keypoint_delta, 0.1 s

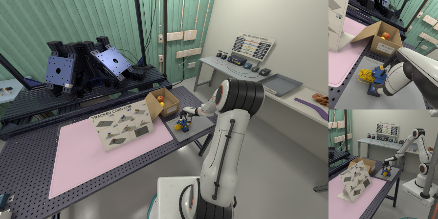R 173 757 615, -19 98 -6, -34 -1 94, 50, tips 26 17 177, 21 116 178, 9 62 105, -14 58 94, -30 55 84. Base. Camera 848, 0 70 71, 100 0 0

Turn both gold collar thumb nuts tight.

R498500506525499489486501486t496494500i501505500m500500499r500501499l500500500 B500500500
